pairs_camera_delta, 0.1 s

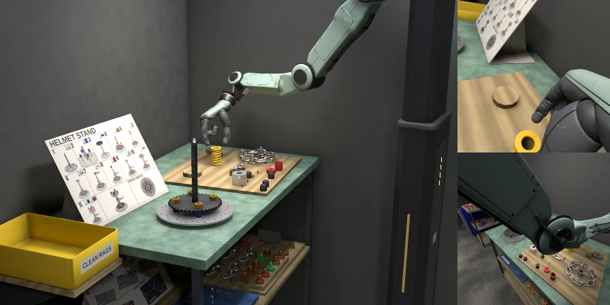R -49 -44 2562, 9 99 -6, -94 7 -33, 33, tips 19 20 149, 19 92 150, 8 52 89, -13 48 80. Camera 763, 0 -96 -27

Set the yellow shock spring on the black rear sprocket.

position x=-1 y=+3 z=+2 thumb thumb_x=+0 thumb_y=+0 thumb_z=+0 index index_x=+0 index_y=+0 index_z=+0 middle middle_x=+0 middle_y=+0 middle_z=+0 ring ring_x=+0 ring_y=+0 ring_z=+0
